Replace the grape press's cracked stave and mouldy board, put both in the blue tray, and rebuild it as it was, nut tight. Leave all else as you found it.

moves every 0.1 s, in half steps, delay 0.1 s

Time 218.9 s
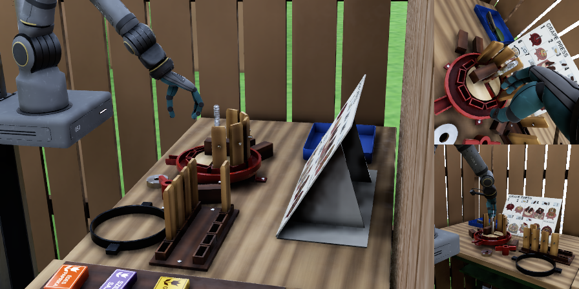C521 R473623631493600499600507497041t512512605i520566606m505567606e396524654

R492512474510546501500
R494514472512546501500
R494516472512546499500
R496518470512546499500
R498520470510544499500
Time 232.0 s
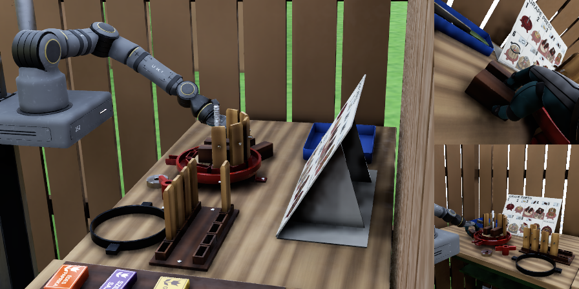C521 R509664678534594490566469432027t513519604i520559605m505558605e410591722

Rt504539482i498479493m499481492
hold
R502498498
R506476496500494500500
R511450489502488500500
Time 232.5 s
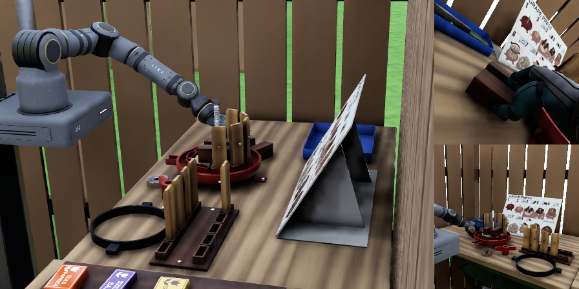C521 R509663677534594490567469432026t513519604i521558605m504557605e410590722

R524418476504484498500
R537398461504480496500
R544388445504480496500
R543386433504482498500
R537388423504486500500
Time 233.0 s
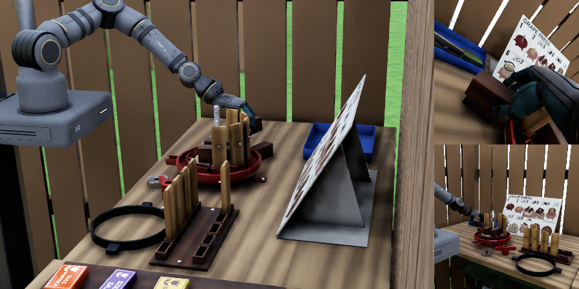C521 R517642669536593497575469441026t512519604i521558605m504557605e420562709

R528390418504488500500
R518394411504490500500
R507398405502492502500
R493404400500492504500
R479410397498492504500
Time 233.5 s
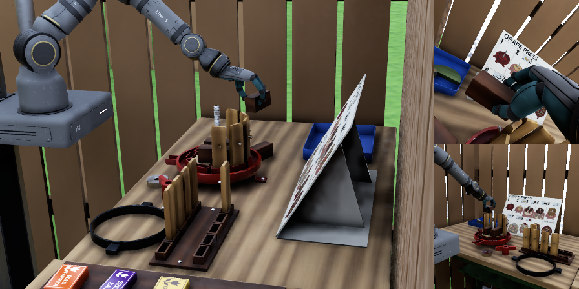C521 R520618649535594502579471446026t512519604i521558605m504557605e420540683

R460422395498492506500
R443440398496492506500
R430476415494490504500
R424516441494488500500
R434566477496482498500t506539481i496479492
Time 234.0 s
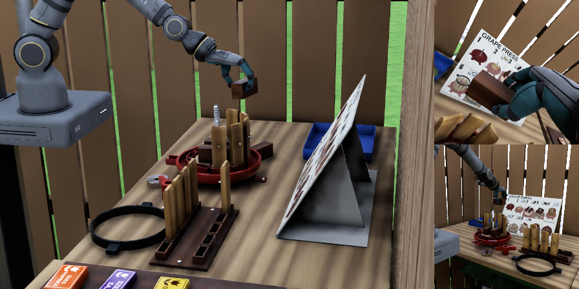C521 R508608629532595501584472453026t512519604i521558605m504557605e408529661

R448602504498476496500
R469624518500472496500
R484624523502474496500
R493602517502478496500
R497574510502484498500
